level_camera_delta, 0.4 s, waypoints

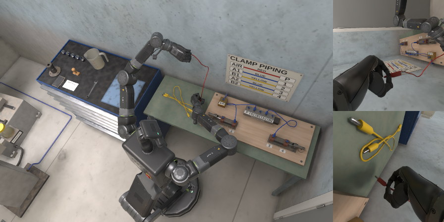R 4 1533 902, 62 44 65, -76 11 64, 0, tips 18 38 107, 20 51 108, 6 45 62, -10 43 56, -22 42 51. L -45 1109 936, 67 64 37, -47 0 88, 0, tips 17 -38 108, 19 -51 108, 7 -45 63, -10 -43 56, -22 -42 51. Base. Camera 1594, -15 87 46, 99 16 0

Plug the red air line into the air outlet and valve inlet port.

R509460494500500499500t501511494i502490493m500500501r500500500l500500500 L510519497501499495501t502487492i502511492m500499499r500500499l500500500 B500500500
